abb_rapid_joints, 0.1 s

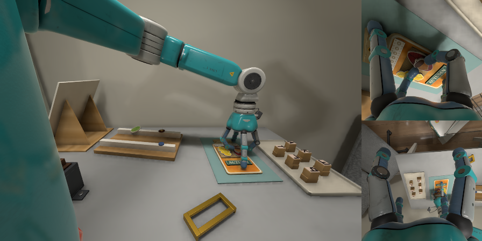R joints 102 33 -69 92 105 -96 -8, 418 -32 1057, 0 0 -100, 0 100 0, 126, tips 0 -73 123, 72 0 123, 0 72 123, -72 0 123. L joints 79 49 -88 81 -86 70 -5, 519 234 814, -4 -3 -100, 61 -79 0, 19, tips 0 16 111, 84 0 118, 0 -17 111, -79 0 121. Torso joints 411. Head 49 19. Camera 138 71 1045, 62 72 -33, 76 -65 0
T_ROB_R: MoveAbsJ [102.5,33.3,-68.6,92.4,104.7,-96.5,-8.0], vmax, fine, tool0;
T_ROB_R: g_MoveTo 126.1;
T_ROB_R: Set_thumb [0.0,-72.6,123.2];
T_ROB_R: Set_index [72.4,0.0,123.3];
T_ROB_R: Set_middle [0.0,72.4,123.3];
T_ROB_R: Set_ring [-72.4,0.0,123.3];
T_ROB_L: MoveAbsJ [79.1,48.6,-88.1,81.4,-85.8,70.5,-5.1], vmax, fine, tool0;
T_ROB_L: g_MoveTo 19.2;
T_ROB_L: Set_thumb [0.0,15.5,111.0];
T_ROB_L: Set_index [84.0,0.0,118.1];
T_ROB_L: Set_middle [0.0,-17.0,111.0];
T_ROB_L: Set_ring [-78.7,0.0,120.6];
Set_torso [410.8];
Set_head [49.3,19.0];

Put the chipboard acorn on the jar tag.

T_ROB_L: MoveAbsJ [79.1,48.6,-88.1,81.5,-85.9,70.4,-5.0], vmax, fine, tool0;
T_ROB_L: g_MoveTo 22.8;
T_ROB_L: Set_thumb [0.0,18.5,111.1];
T_ROB_L: Set_index [85.0,0.0,117.1];
T_ROB_L: Set_middle [0.0,-19.0,111.0];
T_ROB_L: Set_ring [-78.6,0.0,120.6];
